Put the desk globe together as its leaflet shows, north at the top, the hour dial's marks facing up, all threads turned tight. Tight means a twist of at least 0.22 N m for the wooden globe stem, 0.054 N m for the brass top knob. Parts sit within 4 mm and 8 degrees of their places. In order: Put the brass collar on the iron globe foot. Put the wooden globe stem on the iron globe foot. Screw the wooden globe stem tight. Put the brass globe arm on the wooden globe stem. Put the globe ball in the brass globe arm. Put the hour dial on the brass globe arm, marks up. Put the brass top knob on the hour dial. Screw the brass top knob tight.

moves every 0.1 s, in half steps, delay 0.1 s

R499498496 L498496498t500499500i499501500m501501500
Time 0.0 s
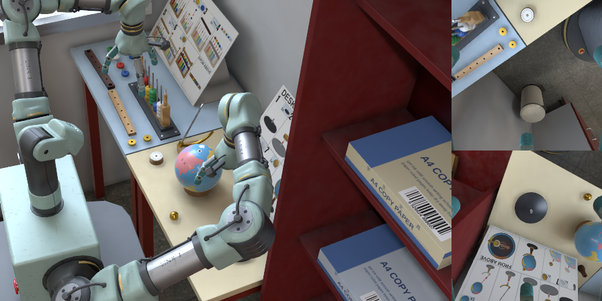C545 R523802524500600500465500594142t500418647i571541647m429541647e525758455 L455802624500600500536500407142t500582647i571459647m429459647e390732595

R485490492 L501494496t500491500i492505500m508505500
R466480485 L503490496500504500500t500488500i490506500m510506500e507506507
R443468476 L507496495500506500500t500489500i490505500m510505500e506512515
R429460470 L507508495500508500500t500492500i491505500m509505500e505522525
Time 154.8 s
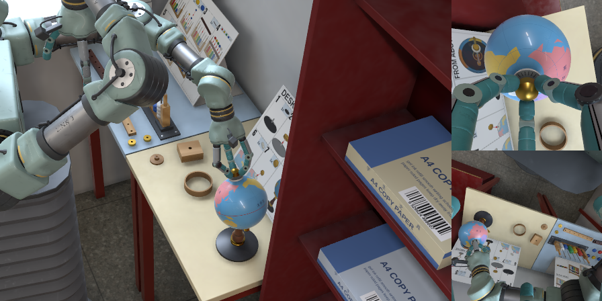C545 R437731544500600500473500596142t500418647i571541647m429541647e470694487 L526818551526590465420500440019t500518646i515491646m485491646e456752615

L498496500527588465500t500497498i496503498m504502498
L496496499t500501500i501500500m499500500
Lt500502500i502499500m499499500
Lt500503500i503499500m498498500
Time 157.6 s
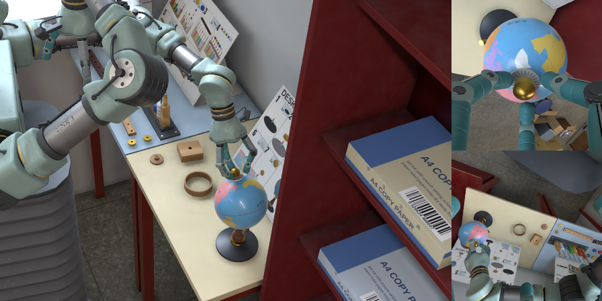C545 R437731544500600500473500596142t500418647i571541647m429541647e470694487 L526817551526590466597475506035t500526646i522487647m478487647e456757615

L498498500463370549500
L496498499463370549500
L496498499463370549500
L496498501465370550500
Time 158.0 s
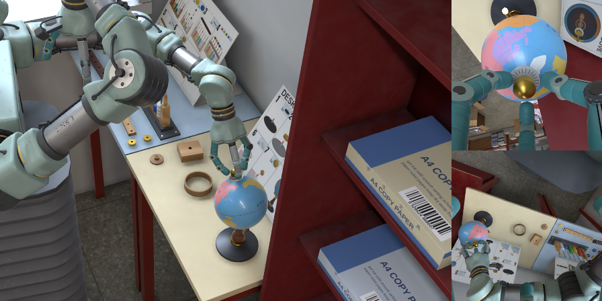C545 R437731544500600500473500596142t500418647i571541647m429541647e470694487 L526817551526590465568509573035t500526646i522487647m478487647e455760615

L496498501463370549500
L496498499463370549500
L496498499463370549500
L496498499465376548500
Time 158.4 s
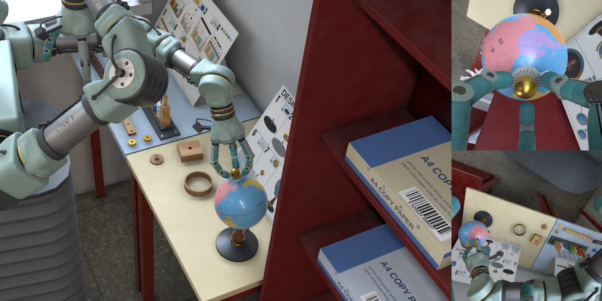C545 R437731544500600500473500596142t500418647i571541647m429541647e470694487 L526817551526590465496537593035t500526646i522487647m478487647e455764615

L496498499475410535500
hold
hold
Lt500496500i496502500m504502500
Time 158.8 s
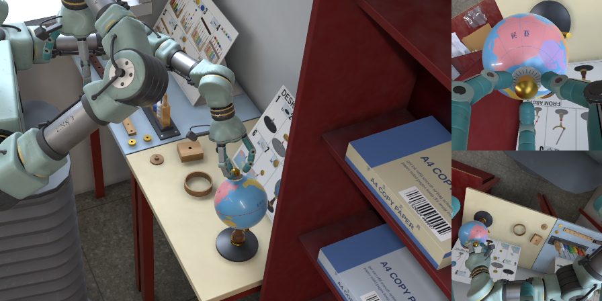C545 R437731544500600500473500596142t500418647i571541647m429541647e470694487 L526817551526590465447543573035t500526646i522487647m478487647e455766615

Lt500495500i495503500
Li495503500m504502500
Lt500495500i495503500m504502500
Lt500495500i495503500m504502500
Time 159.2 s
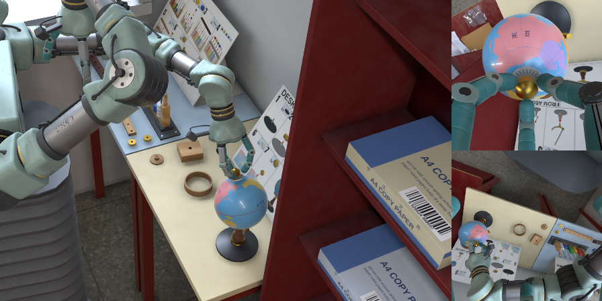C545 R437731544500600500473500596142t500418647i571541647m429541647e470694487 L526817551526590465447543573026t500521646i518490647m482489647e455766615

Lt500495500i495503499m504503500
Lt500499499i497502498m502501499
Lt500495497i491505495m508505496
Lt500490495i486509492m514508493
Lt500486494i483510490m516509491
Lt500489495i486509492m513507493
Lt500491496i488507494m510505494
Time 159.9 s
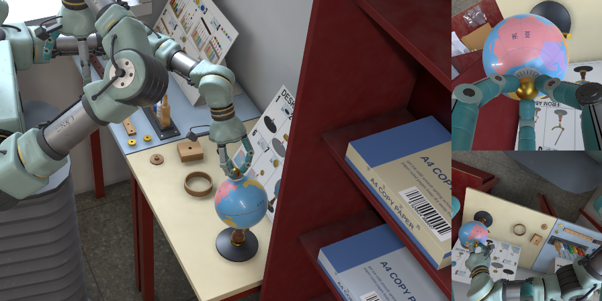C545 R437731544500600500473500596142t500418647i571541647m429541647e470694487 L526817551526590465447543573020t500518646i515491647m484491646e455766615

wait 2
L498496500512540484500m511506495
L498498500523582469500
L498498500532616456500
L498498500535626452500i488509494m512506494
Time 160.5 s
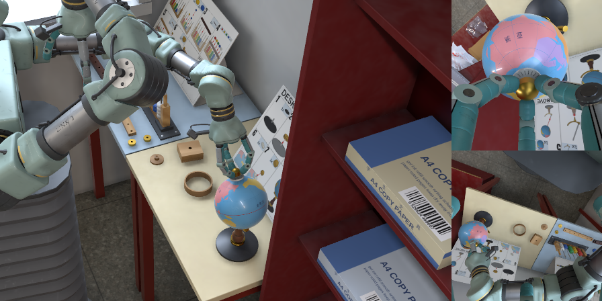C545 R437731544500600500473500596142t500418647i571541647m429541647e470694487 L526817551526590465472541587020t500518646i515491647m484491646e455766615

L498498498537628451500t500489495i487510492m514507493
L498498498537630449500t500488494i485511491m515508492
L498498498537630449500t500487494m516508492
L498498498537630451500
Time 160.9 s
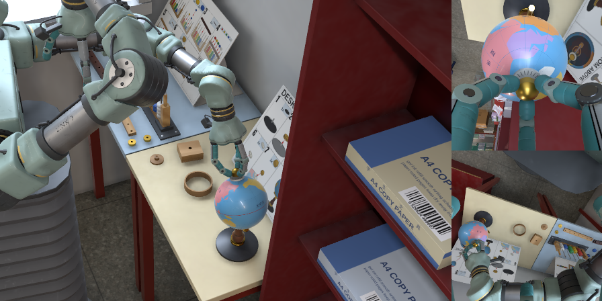C545 R437731544500600500473500596142t500418647i571541647m429541647e470694487 L526817551526590465548519586019t500518646i515491646m485491646e455762615

L498498498537630451500m515508492
L496498497537630451500
L496496497537630451500
L496498497537630449500
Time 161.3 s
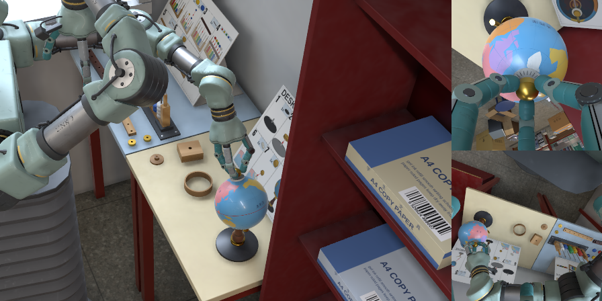C545 R437731544500600500473500596142t500418647i571541647m429541647e470694487 L526817551526590465594485530019t500518646i515491646m485491646e456759615

L496496497537630451500
L496498497537630449500
L496498499537630451500
L496498499537630451500
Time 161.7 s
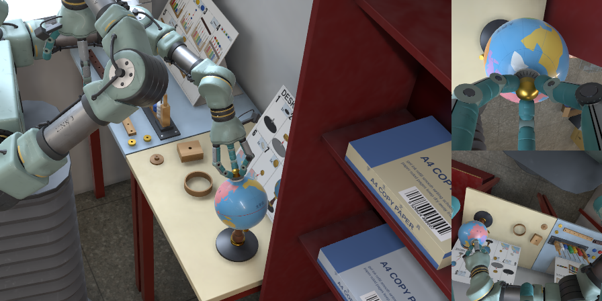C545 R437731544500600500473500596142t500418647i571541647m429541647e470694487 L526817551526590465580460456019t500518646i515491647m485491646e456756615

L496498499537630451500
L496498499537630451500
L496498499537630449500
L496498499537630449500
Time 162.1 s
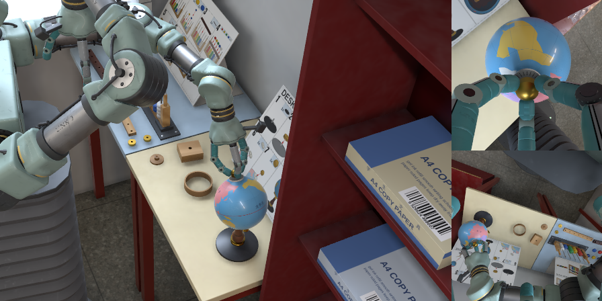C545 R437731544500600500473500596142t500418647i571541647m429541647e470694487 L526817551526590465516461409019t500518646i515491647m485491646e456754615

L496498499537630451500
L496498501537628451500
L496498501537628451500
L498498502537630451500
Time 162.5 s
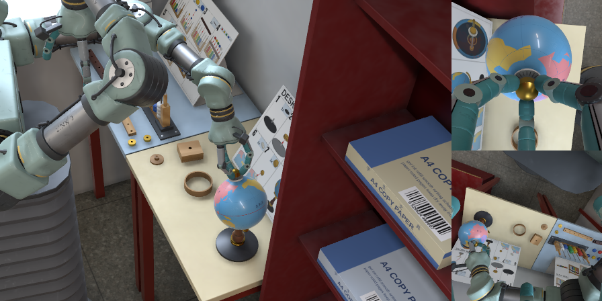C545 R437731544500600500473500596142t500418647i571541647m429541647e470694487 L526817551526590465441486420019t500518646i515491647m485491646e456753615

L498498500537630451500
L498496500537624453500t500491496i488509494m511507495
L498496500527588465500t500497499i496503498m504502498
L496496499515548480500t500501500i501500500m499500500
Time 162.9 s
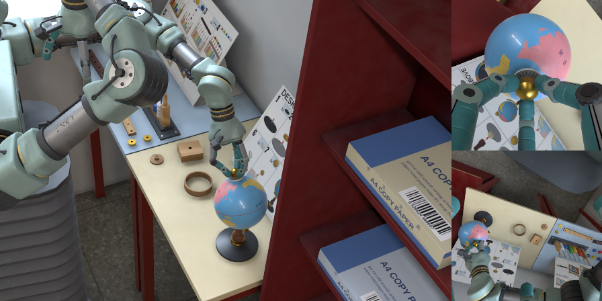C545 R437731544500600500473500596142t500418647i571541647m429541647e470694487 L526817551526590465404520480020t500518646i515491647m485491646e456751614

Lt500502500i502499500m499499500
L496498499t500503500i503499500m498499500
Lt500504500i503498500m497498500
L498498500500500500500t500506500i506497500m495497500
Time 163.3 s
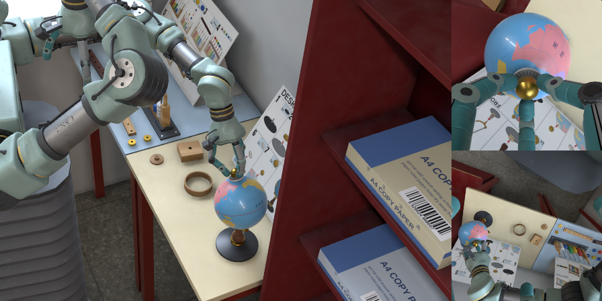C545 R437731544500600500473500596142t500418647i571541647m429541647e470694487 L526817551526590466404526494025t500521646i518490647m483490647e456751615

Lt500504500i504497500
hold
hold
L496498497498494502500
L496496497488460514500
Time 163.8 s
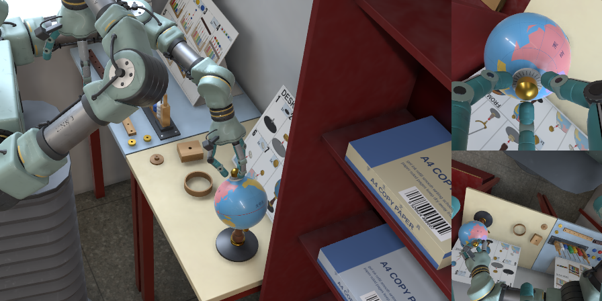C545 R437731544500600500473500596142t500418647i571541647m429541647e470694487 L526817551526590466404526494035t500526646i522487647m478487647e456751615

L496496497477420531500
L496494497468388542500
L496496497465376548500
L496496497463372547500
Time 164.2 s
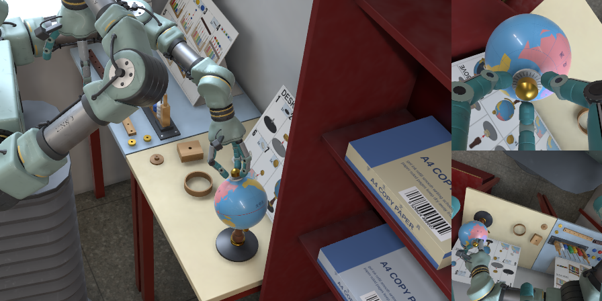C545 R437731544500600500473500596142t500418647i571541647m429541647e470694487 L526817551526590466409510459035t500526646i522487647m478487647e456751614

L498496500463372549500
L498496500463370549500
L498496500463370549500
L498496498463370547500
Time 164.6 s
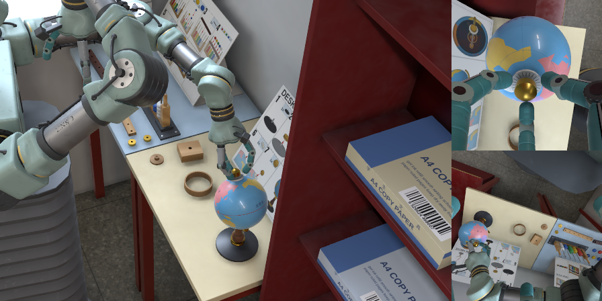C545 R437731544500600500473500596142t500418647i571541647m429541647e470694487 L526817551526590465461477411035t500526646i522487647m478487647e456753615

L498496498463372547500
L498496498463372547500
L498498500463372549500
L498498500463372549500
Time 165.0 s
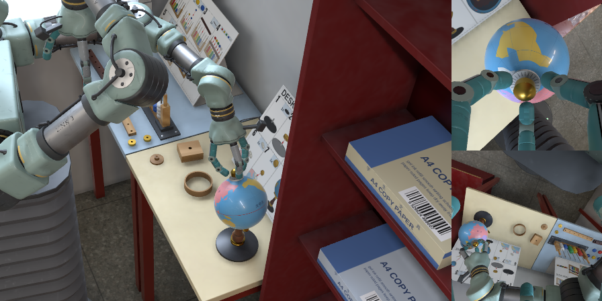C545 R437731544500600500473500596142t500418647i571541647m429541647e470694487 L526817551526590465538457418035t500526646i522487647m478487647e456754615

L498498500463372549500
L498496500463370549500
L498496500463370549500
L498498500465370550500
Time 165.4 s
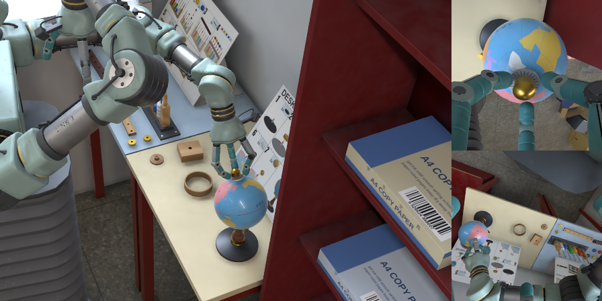C545 R437731544500600500473500596142t500418647i571541647m429541647e470694487 L526817551526590465591465476035t500526646i522487647m478487647e456756615

L498498500465372550500
L496498499465372550500
L496498499463372547500
L496498499463370547500
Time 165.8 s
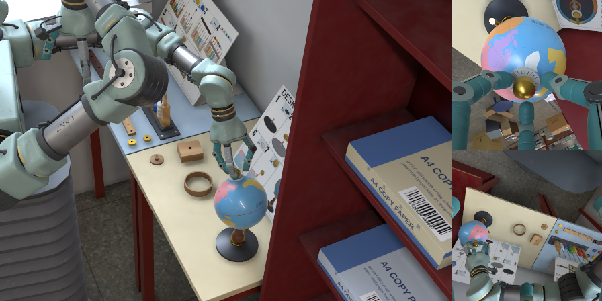C545 R437731544500600500473500596142t500418647i571541647m429541647e470694487 L526817551526590466587494550035t500526646i522487647m478487647e456758615

L496498501463370547500
L496498501463372549500
L496498499463372549500
L496498499463372549500
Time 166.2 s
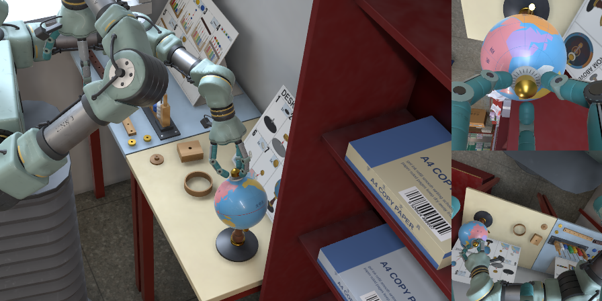C545 R437731544500600500473500596142t500418647i571541647m429541647e470694487 L526817551526590466528527592035t500526646i522487647m478487647e455761615

L496496497465378546500
L496498499475412533500
L496498499487452518500
hold
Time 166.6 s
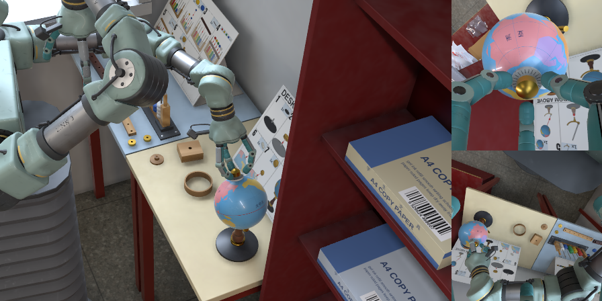C545 R437731544500600500473500596142t500418647i571541647m429541647e470694487 L526817551526590466457543580035t500526646i522487647m478487647e455765615

Lt500496500i495503499m504502500
Lm504503500
Lt500495500i495503499m504503500
Lt500495500i496503500m505503500
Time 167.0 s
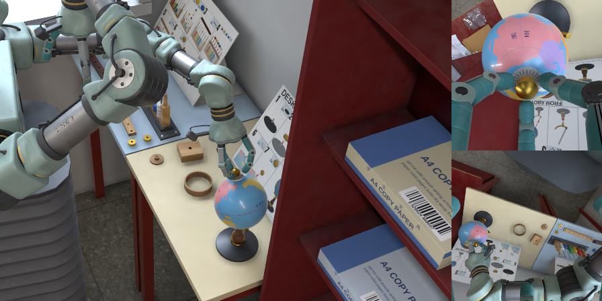C545 R437731544500600500473500596142t500418647i571541647m429541647e470694487 L526817551526590466450543576029t500523646i519489647m480489647e455765615

Lt500496500i496503500m505502500
Lt500495500m505502500
Lt500497499i496502498m504502498
Lt500493496i490506494m510506494
Lt500488493i484509490m516510490
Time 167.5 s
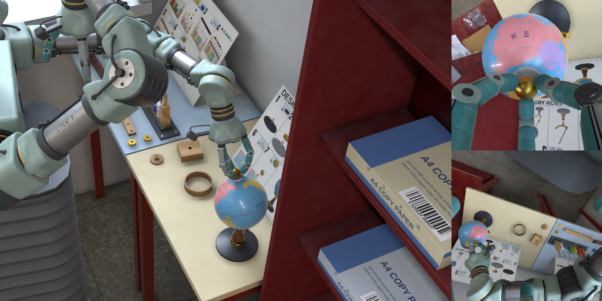C545 R437731544500600500473500596142t500418647i571541647m429541647e470694487 L526817551526590466451543576022t500519647i516490647m484490648e455765615

Li484509491
hold
hold
L498496500510540483500
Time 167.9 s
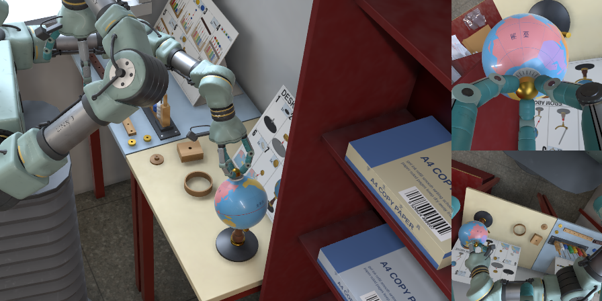C545 R437731544500600500473500596142t500418647i571541647m429541647e470694487 L526817551526590466451543576019t500518646i515491646m485492646e455765615

L498498500523582469500
L498498500532616456500
L498500500537626453500
L498500498537628451500
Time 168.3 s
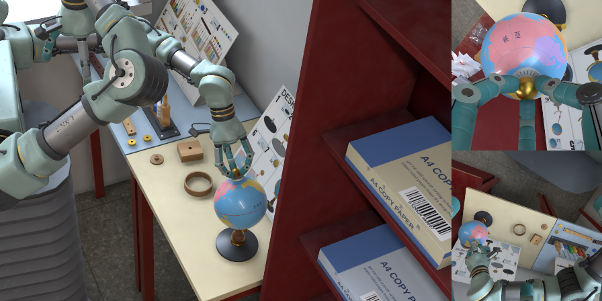C545 R437731544500600500473500596142t500418647i571541647m429541647e470694487 L526817551526590465485539591019t500518646i515491646m485492646e455764615

L498498498537630451500
L498498498537630451500
L498498498537630451500i486510492
L496498497537630451500
